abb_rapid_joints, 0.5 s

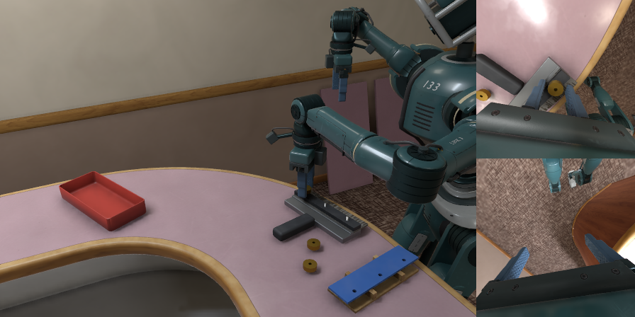R joints 127 52 -94 126 -56 97 -104, 304 -178 177, 0 0 -100, 0 100 0, 110. L joints 92 46 -85 107 -86 96 36, 439 186 48, 0 -1 -100, -42 -91 1, 40. Torso joints 474. Base. Camera 541 1084 590, 6 -89 -45, -100 -5 -5
T_ROB_R: MoveAbsJ [127.1,52.1,-93.6,126.4,-56.3,96.9,-104.2], vmax, fine, tool0;
T_ROB_R: g_MoveTo 110.0;
T_ROB_L: MoveAbsJ [92.0,46.2,-84.8,107.3,-86.3,95.8,36.5], vmax, fine, tool0;
T_ROB_L: g_MoveTo 40.1;
Set_torso [474.4];
Set_base [0.0,0.0,0.0];

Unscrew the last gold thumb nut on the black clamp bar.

T_ROB_R: MoveAbsJ [127.1,52.1,-93.6,126.5,-56.3,96.9,-104.2], vmax, fine, tool0;
T_ROB_L: MoveAbsJ [90.5,46.4,-82.9,107.8,-87.4,96.5,-27.3], vmax, fine, tool0;
Set_base [-0.1,0.1,0.0];
